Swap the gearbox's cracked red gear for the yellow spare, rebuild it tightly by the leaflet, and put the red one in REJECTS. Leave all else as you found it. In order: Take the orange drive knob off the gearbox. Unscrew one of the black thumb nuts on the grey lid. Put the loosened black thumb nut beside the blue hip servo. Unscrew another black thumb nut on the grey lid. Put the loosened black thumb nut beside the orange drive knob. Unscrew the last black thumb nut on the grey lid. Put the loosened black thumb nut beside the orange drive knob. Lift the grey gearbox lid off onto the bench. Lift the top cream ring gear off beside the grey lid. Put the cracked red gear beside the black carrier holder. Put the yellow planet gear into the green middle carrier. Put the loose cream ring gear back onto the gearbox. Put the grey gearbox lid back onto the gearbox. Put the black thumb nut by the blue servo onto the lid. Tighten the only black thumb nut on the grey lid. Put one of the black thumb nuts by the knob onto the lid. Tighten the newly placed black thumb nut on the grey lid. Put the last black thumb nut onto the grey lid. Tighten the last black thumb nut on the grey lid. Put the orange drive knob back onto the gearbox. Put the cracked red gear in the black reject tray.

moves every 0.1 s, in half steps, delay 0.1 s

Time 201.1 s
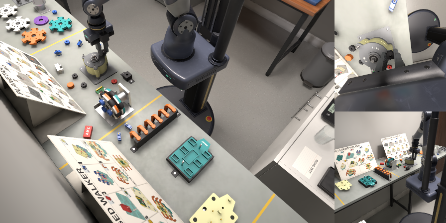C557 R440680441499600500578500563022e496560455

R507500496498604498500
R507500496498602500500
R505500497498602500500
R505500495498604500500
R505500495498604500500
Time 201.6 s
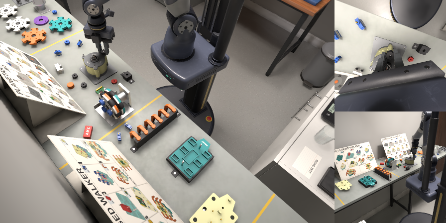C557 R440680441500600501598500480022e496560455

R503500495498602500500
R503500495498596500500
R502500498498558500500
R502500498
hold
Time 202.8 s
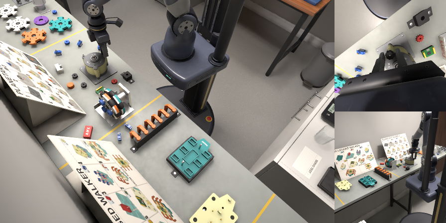C557 R441680440501600500548500412032e496560455

R500500500498492500500
R500500500498456500500
R500498502500416500500
R500498502500400500500
R500500500500398500500
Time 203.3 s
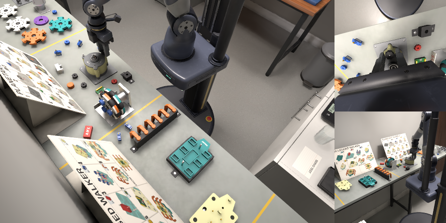C557 R441680441500600500581500441032e496560455

R500500500500398500500
R500500500500398500500
R500500502500398500500
R500500502500396500500
R500498500500398500500
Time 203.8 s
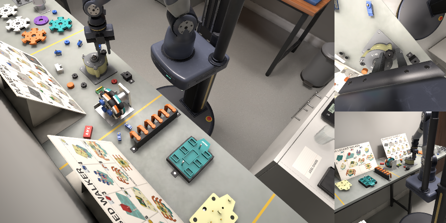C557 R441681441500600500597500525032e496560455

R500498500500398500500
R500500500500396500500
R502500502500398498500
R502500502500398498500
R500500500500396500500
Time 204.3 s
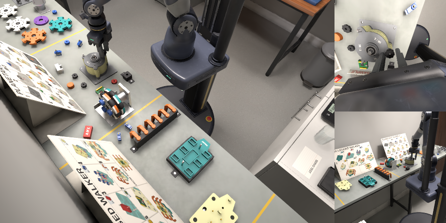C557 R441681440500600500534500594032e497560455

R500500500500396500500
R500498502500398500500
R500498502500398500500
R500500500500398500500
R500500500500398500500
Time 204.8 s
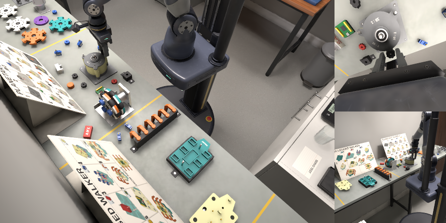C557 R441680441500600500433500574032e497560455

R500500500500396500500
R500500502500398500500
R500500502500398500500
R500498500500396500500
R500498500500406500500
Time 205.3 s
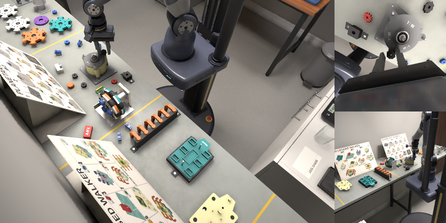C557 R441681441500600500401500486032e496560455

R500500500500440500500
R500500502500478500500
hold
R502498500500502500468
R502500500
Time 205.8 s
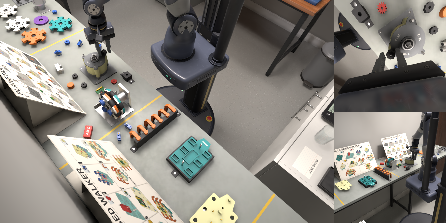C557 R441680441500600500413500451030e496560455

R500500502500500500500
hold
R503500504500508500500
R503500504500544500500
R503500504500582500500
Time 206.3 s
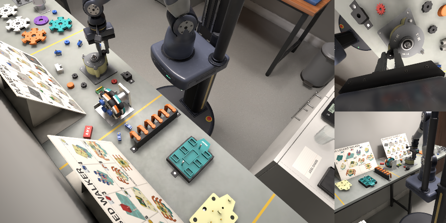C557 R441680440500600500410500457022e497560455

R503500504500600500500
R505500503500602500500
R505500503500606500500
R505500503500604500500
R507500503500606500500
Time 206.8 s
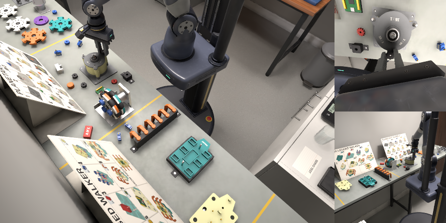C557 R440680440500600500412500547022e496560455

R507500503500606500500
R507500503500604500500
R509500502500604500500
R508500500500604500500
R508500500500606500500
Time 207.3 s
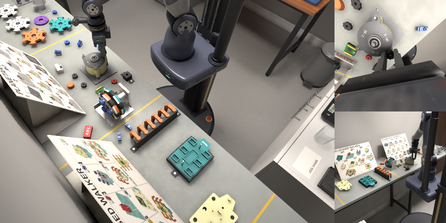C557 R440680441500600500481500598022e496560455

R508500500500606498500
R508500498500604498500
R508500498500604500500
R508500498500604500500
R507500496498604500500
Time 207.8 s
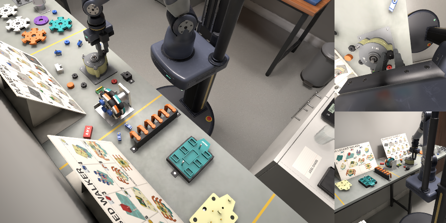C557 R440681441500600501577500563022e496560455

R507500496498606500500
R507500496498604500500
R505500495498606500500
R505500495498604500500
R505500495498604500500
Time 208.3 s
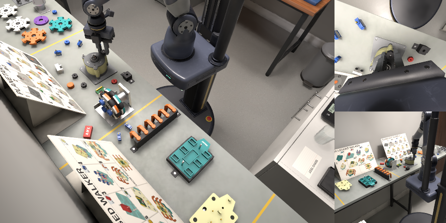C557 R441681441500600500596500470022e496560455

R503500495498604500500
R503500495500598502500
R501500496500562502500
R502500498
hold
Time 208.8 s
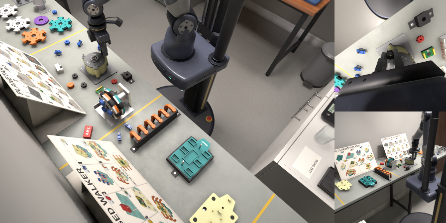C557 R441681441500600500550500413022e496560455

hold
R502500498498502500510
hold
hold
hold
R500500500500476502500
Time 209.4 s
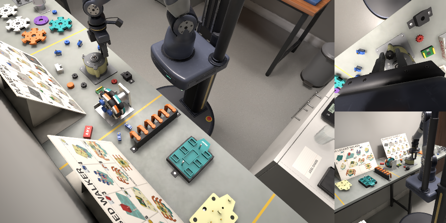C557 R441681440500600500549500413032e496560455

R500500500500434500500
R500500500500408500500
R500500502500398500500
R500498502500398500500
R500498500500398500500
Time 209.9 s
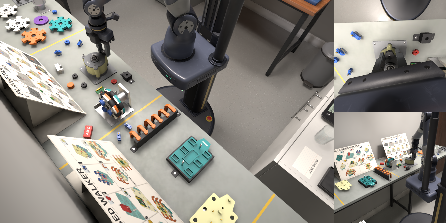C557 R441681440500600500586500448032e496560455

R500500500500398500500
R500500500500398500500
R500500502500398500500
R500500502500398500500
R500498502500398500500
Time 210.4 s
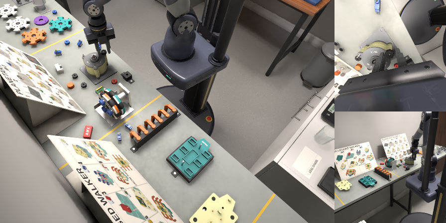C557 R441681441500600500586500551032e496560455

R502498500500398500500
R502500500500398500500
R500500500500398500500
R500500502500398498500
R500500502502398500500
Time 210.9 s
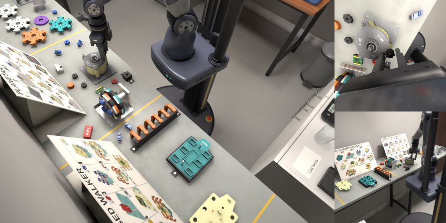C557 R441681440500600500505500600032e497560455

R500500500500398500500
R500498500500398500500
R500500502500398500500
R500500500500396500500
R500500500500396500500
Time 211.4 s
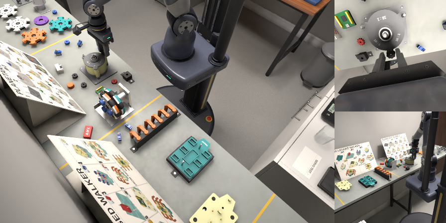C557 R441681441500600500420500560032e496560455

R500498500500396500500
R500498502500398500500
R500500502500398500500
R500500500500422500500
R500500500500462500500
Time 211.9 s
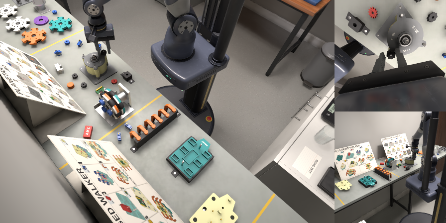C557 R441681441500600500406500467032e496560455

hold
hold
R502498502500500500468
hold
R500500500
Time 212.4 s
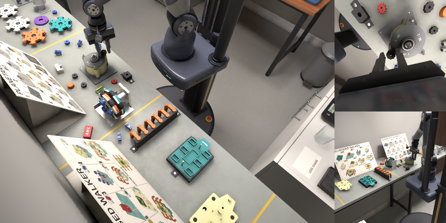C557 R441681441500600500413500451028e496560455

hold
hold
hold
R502500502500524500500
R502500502500568500500
R504500501500598500500
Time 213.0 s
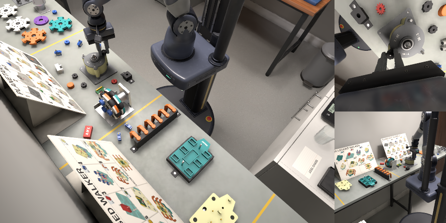C557 R441681440500600500410500457022e496560455

R504500501500606500500
R505500503500608500500
R505500503500610500500
R507500503500608500500
R507500503500608500500
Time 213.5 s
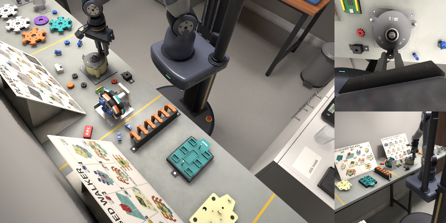C557 R440681440500600500414500550022e496560455

R506500501500610500500
R506500501500610500500
R508500500500606500500
R508500500500608500500
R508500500500608500500
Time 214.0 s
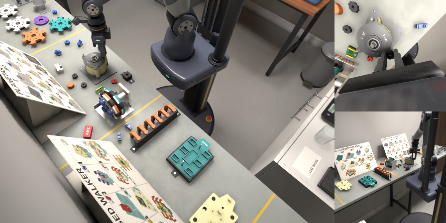C557 R440681441500600500498500600022e496560455

R508500498500610500500
R508500498500610500500
R508500498500608500500
R507500496498610500500
R507500496498610500500
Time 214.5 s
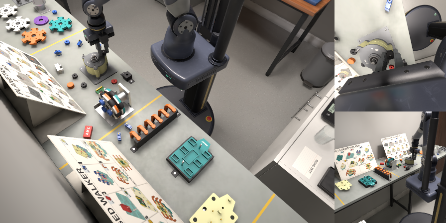C557 R440681441500600501578500563022e496560455

R505500497498608500500
R505500497498606500500
R505500497498596500500
R505500497498580500500
R504500497500564500500
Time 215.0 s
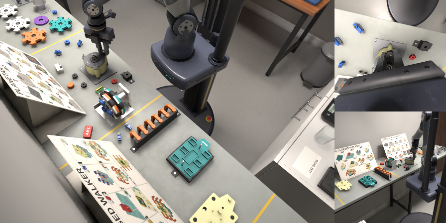C557 R441681441500600500592500461022e496560455

R504500497500552500500
R504500497500540500500
R504500497500532500500
R504500497500524500500
hold
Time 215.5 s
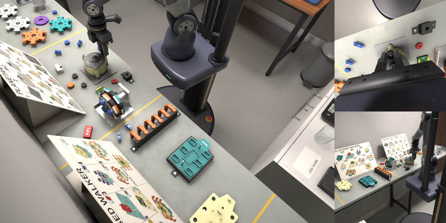C557 R441681441500600500568500426022e496560455

hold
R504500497498504500514
hold
hold
hold
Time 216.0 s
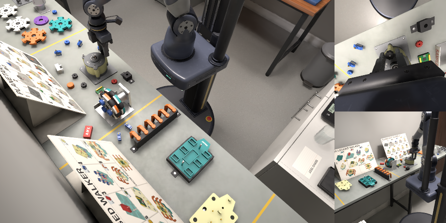C557 R441681441500600500564500423035e496560455

hold
R500492500
R500482500
R500470500
R496460499500496500500
R482460492502476500500
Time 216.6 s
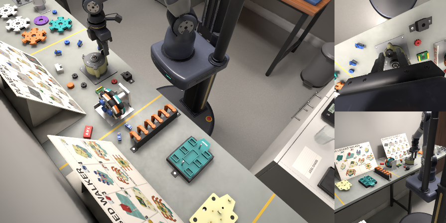C557 R441677440500600500563500422036e499559456

R467468480502454500500
R460480474500428500500
R458490474500406500500
R456496474500396500500
R458500474500394498500
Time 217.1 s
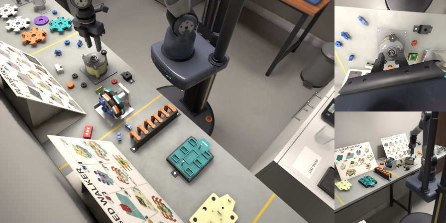C557 R432670435500600500594500466036e497560454

R458506474500392500500
R458510474498394500500
R458514474498394500500
R460518476500392500500
R463524477500392500500
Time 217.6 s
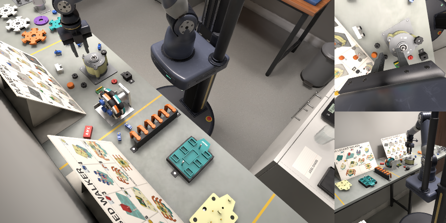C557 R420672428500600500578500562036e486565449

R465528479500392500500
R470534482500392500500
R474536483498398500500
R479542486498412500500
R484546491500430500500
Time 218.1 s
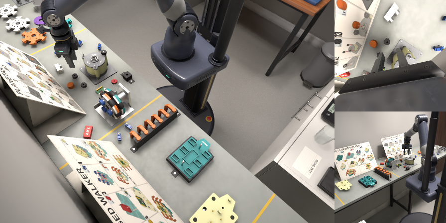C557 R411680422500600500488500599036e475572445

R491542496500458502500
R498532498500482502500
R502520500
R502510502
hold
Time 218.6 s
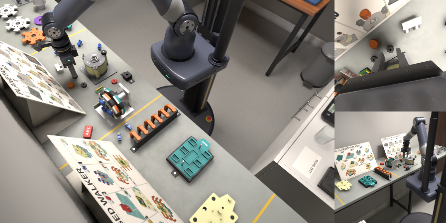C557 R409690420500600500454500589036e469577442

hold
hold
hold
R500504500
R500510500
R502520502
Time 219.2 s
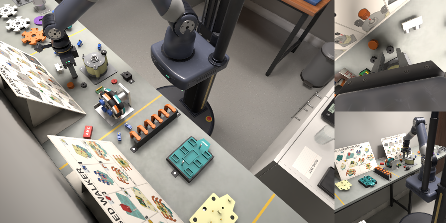C557 R408692420500600500454500589036e468578442

R502530502
R502530502
R502520502
R500512502
R500506502498500500464
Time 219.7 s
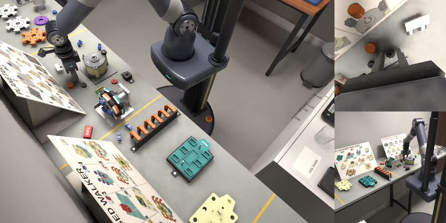C557 R409698420500600500454500589036e465580441

hold
R502498500500500500500
hold
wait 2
R500498502
R500490502
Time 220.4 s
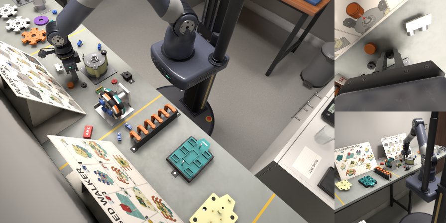C557 R409699420500600500454500589022e465581441

R502480502500496500500
R503466504500476500500
R503456504500450500500
R504452507500424500500
R506456509500404500500
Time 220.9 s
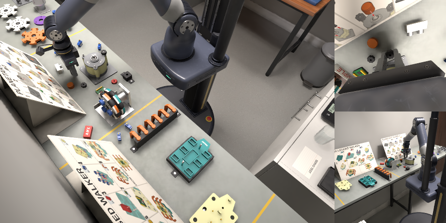C557 R409692420500600500438500578022e468578442

R508460511500394500500
R511462512500392500500
R512464516500390500500
R512464520502390500500
R515464521502390500500
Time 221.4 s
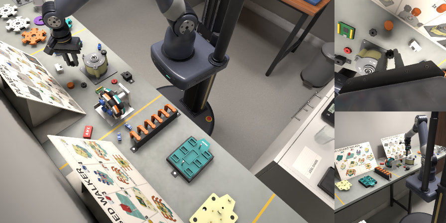C557 R411681423500600499400500491022e475572445

R517468523500390500500
R517472525500392500500
R518472527500394500500
R520476528500406498500
R518482527500424500500
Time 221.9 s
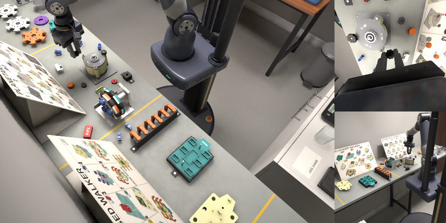C557 R415673430500600500458500409022e482567450

R517496523500450500500
R514508519500474500500
R508510511
R500506502500498500500
R500504500
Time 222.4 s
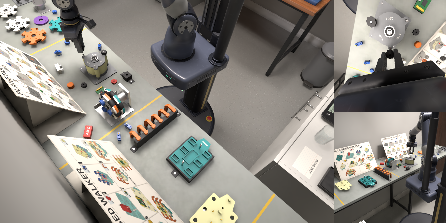C557 R419672435500600500498500400022e486565452

hold
hold
R500504502
R500510502
R502518502
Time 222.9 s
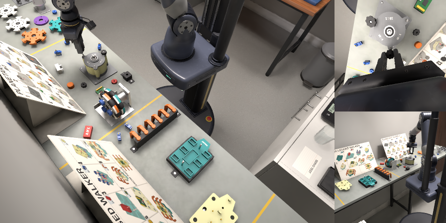C557 R419673435500600500498500400022e485565452

R502520500
R500518500
R500512500
R500508502
R502504502
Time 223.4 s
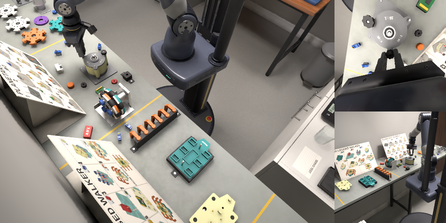C557 R419678435500600500498500400022e482566452

hold
R500500500
R500500500500498500500
hold
hold
R500504502
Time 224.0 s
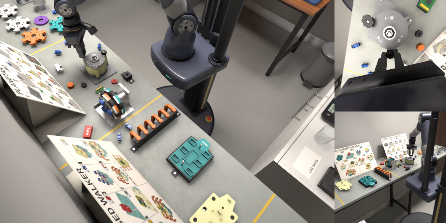C557 R419679435500600500499500400022e482567451

R500508502
R502508502
R502506500500508500500
R502504500500546500500
R500504500500586500500
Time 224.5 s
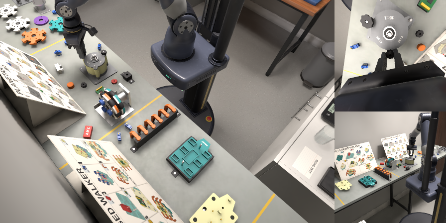C557 R419680435500600500496500400022e481567451

R500504500500604500500
R500504500500610500500
R500504500500608500500
R500504500500610500500
R500504500500608500500
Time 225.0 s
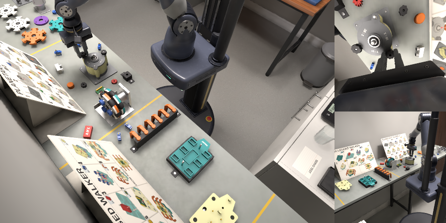C557 R419680435500600500418500443022e481567451

R500504500500610500500
R500504500500608500500
R500504500500608500500
R500504500500610500500
R500504500500610500500
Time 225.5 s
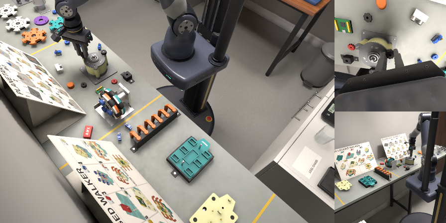C557 R419680435500600500409500541022e481567451

R500504500500608500500
R500504500500608500500
R500504500500608500500
R500504500500610500500
R500504500500610500500
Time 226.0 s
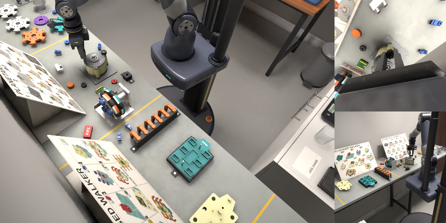C557 R419680435500600500488500599022e481567451

R500504500500608500500
R500504500500608500500
R500504500500608500500
R500504502500610500500
R500504502500610500500
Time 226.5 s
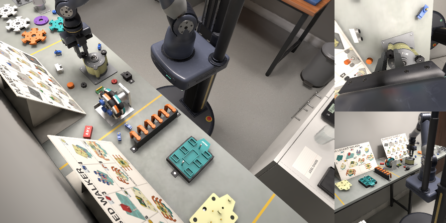C557 R419680435500600500579500562022e481567451

R500504502500610500500
R500504502500608500500
R500504502500608500500
R500504502500610500500
R500504502500608500500
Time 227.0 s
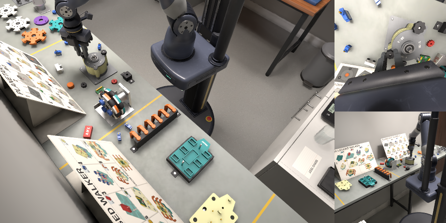C557 R419680435500600500593500464022e481567451

R500504502500602500500
R500504502500564500500
R500504502500522500500
hold
hold
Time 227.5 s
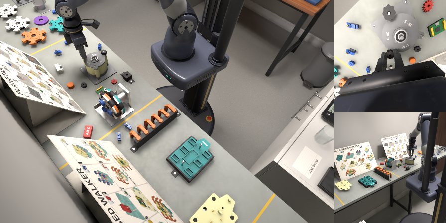C557 R419680435500600500549500413022e481567451

R500504502500500500510
hold
hold
R502498500
R502498500500494500500
